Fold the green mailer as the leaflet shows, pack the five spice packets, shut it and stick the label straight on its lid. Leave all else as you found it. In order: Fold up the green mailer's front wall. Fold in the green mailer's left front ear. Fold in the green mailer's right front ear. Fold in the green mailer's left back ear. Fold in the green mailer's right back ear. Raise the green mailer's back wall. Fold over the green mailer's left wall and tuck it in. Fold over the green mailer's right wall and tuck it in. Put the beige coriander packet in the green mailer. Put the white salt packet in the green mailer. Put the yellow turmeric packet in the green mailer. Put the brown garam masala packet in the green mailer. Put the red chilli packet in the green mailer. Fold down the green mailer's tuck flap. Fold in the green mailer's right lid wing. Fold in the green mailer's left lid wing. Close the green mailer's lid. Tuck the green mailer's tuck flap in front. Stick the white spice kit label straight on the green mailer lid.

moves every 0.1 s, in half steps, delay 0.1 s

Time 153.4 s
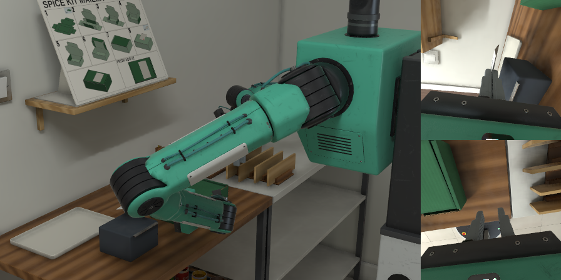C518 R528682733500600500553500585026e613631771 L468681648416511554509599495000e470628551

L563500592e509550600
L558500592e517546598
L558500592e523542599
L561500591e527538599
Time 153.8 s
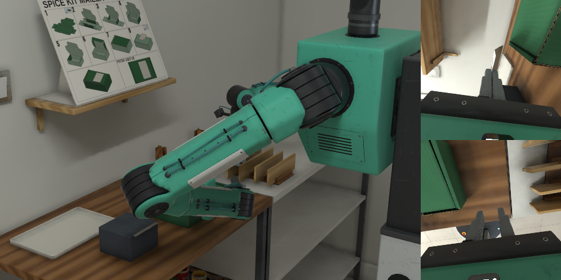C518 R528681733500600500553500585026e613631771 L481681669416510554509599495000e472639573

L562500590500502500500e533534597
L561500591e538530595
L559498591e543526592
L554498582e543522584
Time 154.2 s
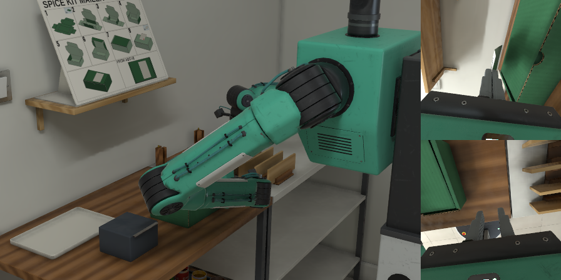C518 R528681733500600500553500585026e613631771 L494681690417510554509599495000e480648595

L535500550e528512551
L512498514
hold
hold
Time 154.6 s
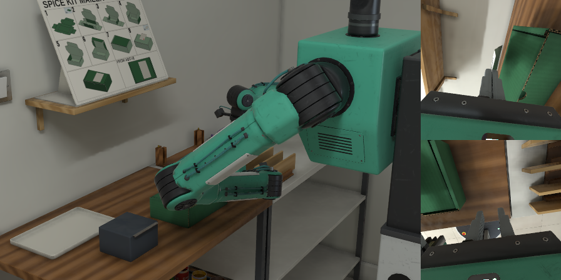C518 R528681733500600500553500585026e613631771 L502681702417510554509599495000e486650607

hold
hold
R457498488 L500510500
R414498478 L500522500
